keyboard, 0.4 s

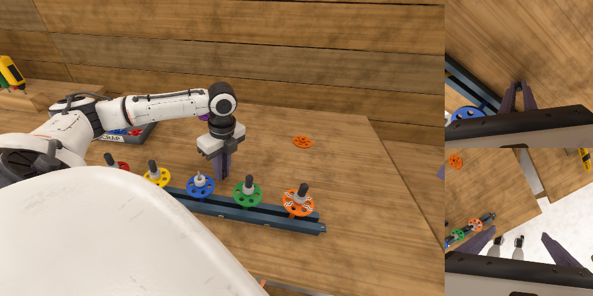R 373 223 148, 0 100 0, 66 0 -75, 128. L -1 484 416, 0 100 1, 76 0 64, 17. Base. Head 49 42. Camera 515, 0 67 74, 100 0 0

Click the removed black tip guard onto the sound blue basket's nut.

L> a5 r82 s8 x17
